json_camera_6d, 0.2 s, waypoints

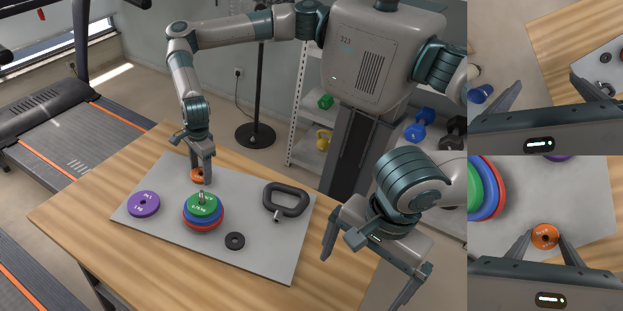R -109 62 1149, 0 74 67, -57 -55 60, 71. L 227 222 621, -1 74 67, -70 -49 52, 128. Base. Camera 1698, 1 -74 -67
{"right": {"position": [-0.109, 0.062, 1.149], "rotation": [-0.818, 0.384, -0.428, -0.575, -0.551, 0.605], "gripper": 0.071}, "left": {"position": [0.227, 0.222, 0.621], "rotation": [-0.715, 0.467, -0.520, -0.699, -0.485, 0.525], "gripper": 0.128}, "base": [0.000, 0.000, 0.000]}

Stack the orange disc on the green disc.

{"right": {"position": [-0.109, 0.035, 1.122], "rotation": [-0.817, 0.381, -0.432, -0.576, -0.554, 0.601], "gripper": 0.060}, "left": {"position": [0.227, 0.223, 0.621], "rotation": [-0.715, 0.467, -0.521, -0.699, -0.485, 0.525], "gripper": 0.128}, "base": [-0.001, 0.001, 0.001]}
